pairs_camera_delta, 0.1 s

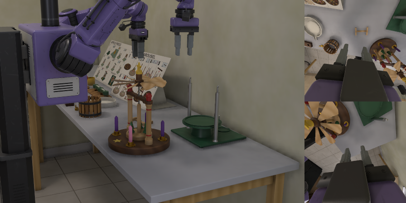R 114 -180 1483, -1 96 26, 99 -3 16, 34. L -66 -216 1894, 0 97 26, 48 23 -85, 44. Base. Camera 591, 0 -97 -26

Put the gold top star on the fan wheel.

R: position x=+58 y=+7 z=-23 rotation rx=-0.5 ry=+5.8 rz=+1.5 | L: position x=+0 y=+0 z=+0 | base forward=+0 left=+0 turn_left=+0.0
